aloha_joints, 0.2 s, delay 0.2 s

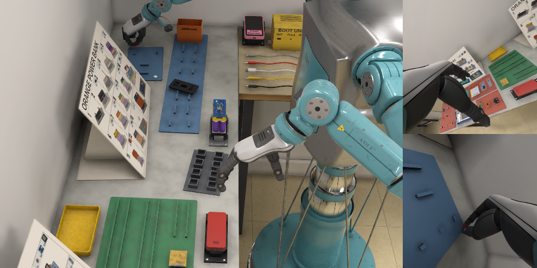R joints 70 55 -93 40 98 -22 -30, 574 -610 856, 4 -34 -94, 99 13 0, 0, tips 15 37 124, 16 56 126, 6 44 69. L joints 11 83 27 124 82 -89 31, 394 409 1179, 0 0 -100, -100 0 0, 96, tips 15 12 123, 21 -106 124, 4 -106 125. Torso joints 351. Base. Camera 620 1152 1997, -12 -73 -67, -99 16 1
[0.186, 1.442, 0.469, 2.168, 1.429, -1.558, 0.534, 1.00, 0.015, 0.012, 0.123, 0.021, -0.106, 0.124, 0.004, -0.106, 0.125, 1.218, 0.954, -1.618, 0.690, 1.719, -0.390, -0.531, 0.00, 0.015, 0.037, 0.124, 0.016, 0.056, 0.126, 0.006, 0.044, 0.069, 0.351, 0.000, 0.000, 0.000]

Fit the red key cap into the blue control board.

[0.186, 1.440, 0.469, 2.168, 1.427, -1.559, 0.534, 1.00, 0.015, 0.012, 0.123, 0.021, -0.106, 0.124, 0.004, -0.106, 0.125, 1.412, 1.147, -1.883, 1.247, 0.961, -0.450, 0.424, 0.00, 0.016, 0.050, 0.120, 0.018, 0.043, 0.121, 0.006, 0.044, 0.066, 0.351, 0.000, 0.000, 0.000]
